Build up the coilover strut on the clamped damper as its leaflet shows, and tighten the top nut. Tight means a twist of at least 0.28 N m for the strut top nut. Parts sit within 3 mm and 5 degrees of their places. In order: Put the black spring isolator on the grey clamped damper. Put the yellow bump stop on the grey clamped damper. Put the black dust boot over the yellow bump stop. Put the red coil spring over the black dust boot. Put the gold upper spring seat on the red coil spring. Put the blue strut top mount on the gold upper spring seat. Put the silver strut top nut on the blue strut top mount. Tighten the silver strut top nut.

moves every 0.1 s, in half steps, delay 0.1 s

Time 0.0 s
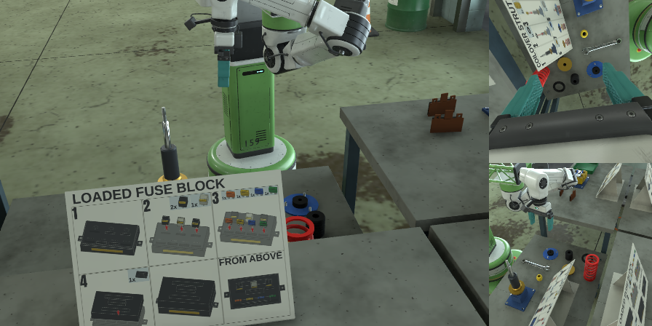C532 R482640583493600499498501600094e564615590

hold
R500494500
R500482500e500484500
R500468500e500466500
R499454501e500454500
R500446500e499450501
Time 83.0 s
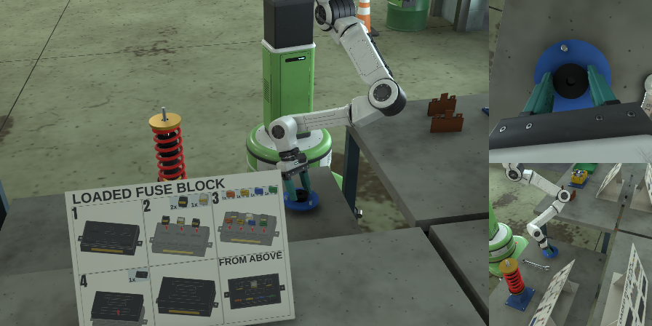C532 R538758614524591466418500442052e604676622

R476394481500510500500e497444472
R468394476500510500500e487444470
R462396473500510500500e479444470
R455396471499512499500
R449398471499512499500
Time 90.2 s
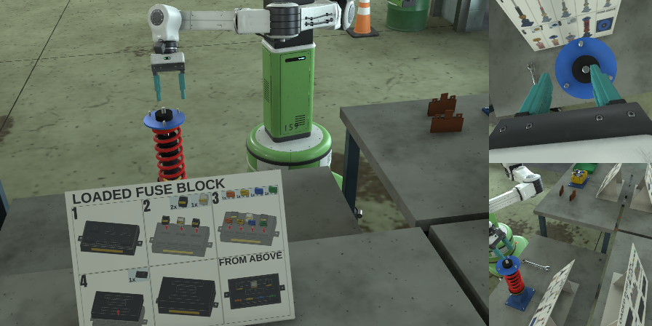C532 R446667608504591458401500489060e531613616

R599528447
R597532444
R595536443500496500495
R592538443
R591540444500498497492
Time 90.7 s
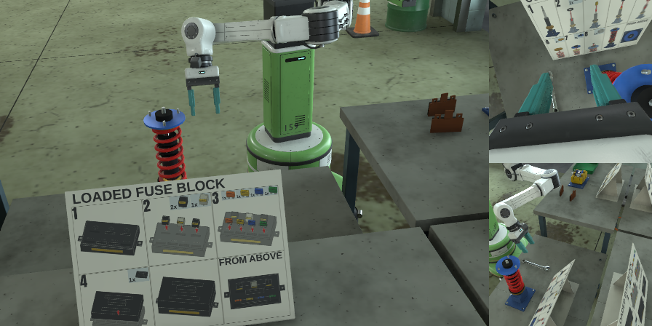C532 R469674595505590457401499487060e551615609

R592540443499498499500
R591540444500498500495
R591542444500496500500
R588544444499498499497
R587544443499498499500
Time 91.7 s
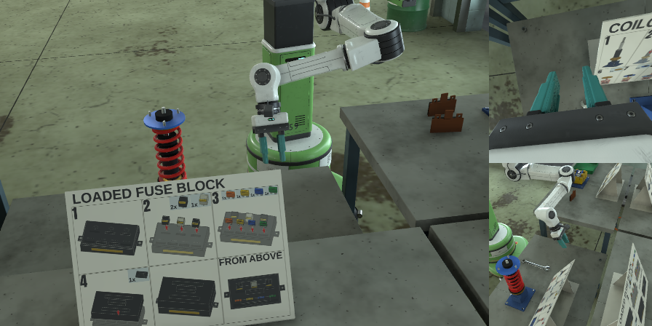C532 R517698565508590456402500482038e594627607

R584552445500498500500
R582554444499496501500
R582556444
R580558444
R578560445499498499500
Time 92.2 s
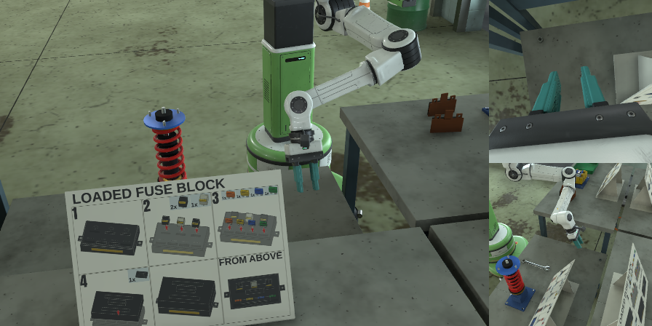C532 R539712549509589456402500480034e607636612

R575562445
R573568445497498500500e513534510
R571570447497498500500e504540507
R564574448e493548504
R557580449499498501500e482554501
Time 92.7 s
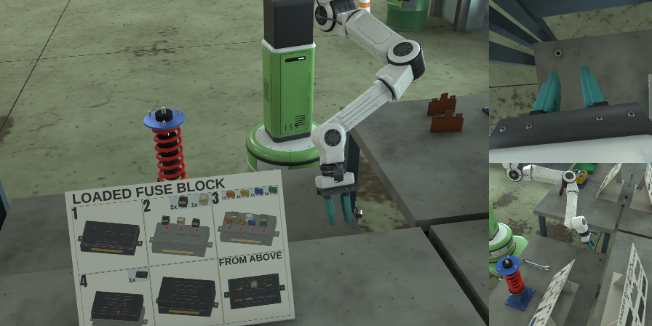C532 R561732533510589455402500478034e611648615

R546584452499496501500
R536582456
R519566468
R510546479499500499500
R501522490
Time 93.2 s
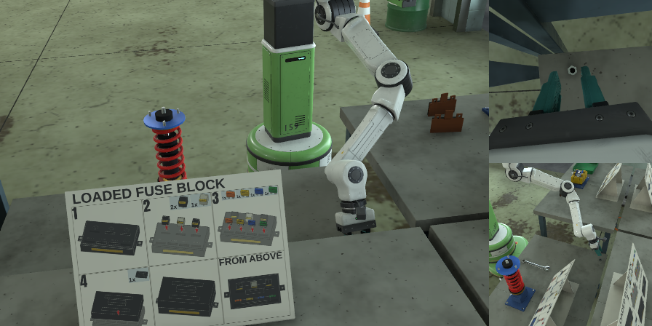C532 R571752522511589455403500476034e602662615

R500508497
R500500500
hold
hold
hold
R500520494
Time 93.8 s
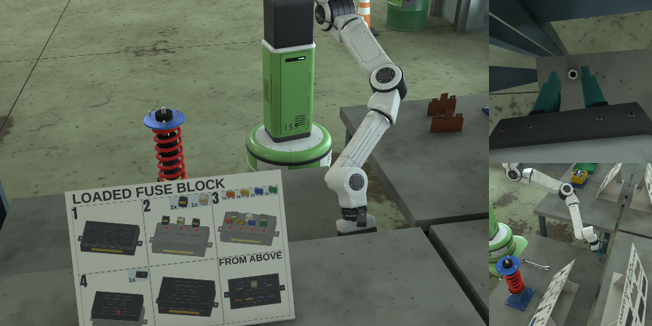C532 R571754522511588455403500476034e601662615

R502542487
R500550486
R502544487
R501538493
R500530497
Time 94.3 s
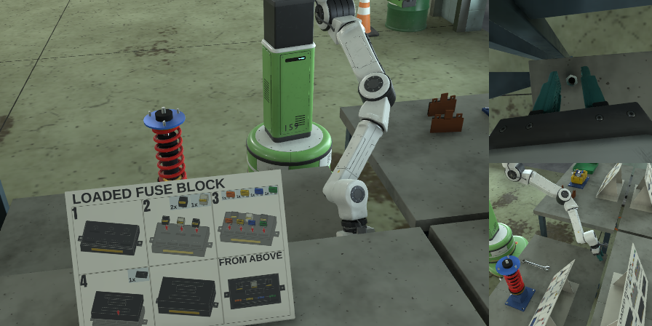C532 R571765519511589455403500476034e590671615

R500516500
hold
R500500500
R500500500500500500467
hold
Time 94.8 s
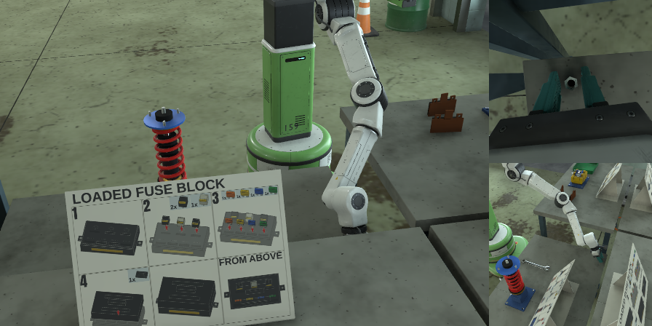C532 R571768519511588455403500476034e588673616

hold
hold
hold
hold
hold
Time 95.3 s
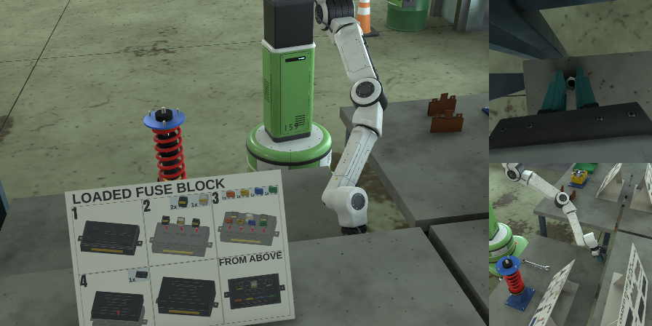C532 R571768519511588455403500476018e588673616

hold
R500478500
R499456501
R499436501500504500500
R493428504500508500500e554442492
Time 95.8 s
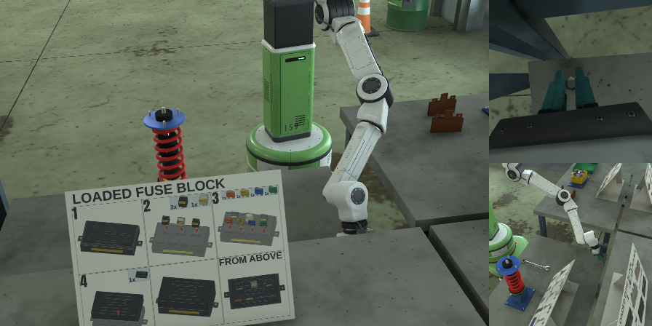C532 R571760519511588454403500477018e595667615

R483412511500510500500e557430492
R472404520500514500500e555426496
R460402525501516501500
R452406531501516501500
R442414538501516499500
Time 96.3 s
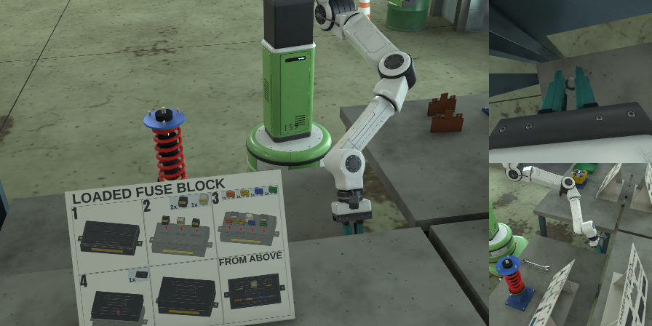C532 R563736524505588453401500490018e608649614

R436418541501514499500
R430424543501514501500e506442494
R426426545501516501500
R425432546500516500500
R422434549500516500500
